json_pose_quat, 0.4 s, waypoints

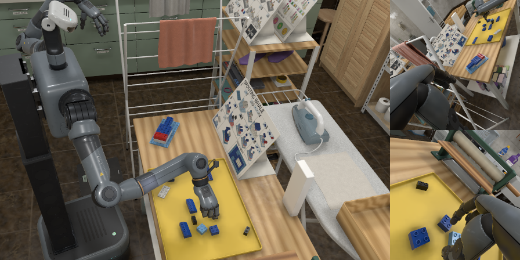R 441 -560 876, 0 1 -100, 0 -100 -1, 25, tips 17 17 124, 26 75 125, 6 43 75, -13 40 67. L 280 410 1205, 1 0 -100, -66 75 0, 96, tips 17 13 122, 29 -106 123, 6 -107 125, -18 -107 121. Base. Camera -72 -1281 2129, 37 63 -68, 89 -44 7
{"right": {"position": [0.441, -0.560, 0.876], "rotation": [0.003, -1.000, 0.000, 0.001], "gripper": 0.025, "thumb": [0.017, 0.017, 0.124], "index": [0.026, 0.075, 0.125], "middle": [0.006, 0.043, 0.075], "ring": [-0.013, 0.040, 0.067]}, "left": {"position": [0.280, 0.410, 1.205], "rotation": [0.002, -0.353, 0.936, -0.001], "gripper": 0.096, "thumb": [0.017, 0.013, 0.122], "index": [0.029, -0.106, 0.123], "middle": [0.006, -0.107, 0.125], "ring": [-0.018, -0.107, 0.121]}, "base": [0.000, 0.000, 0.000]}

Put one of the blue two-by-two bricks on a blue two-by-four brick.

{"right": {"position": [0.443, -0.605, 0.865], "rotation": [0.001, -0.987, 0.163, 0.005], "index": [0.026, 0.076, 0.125]}}
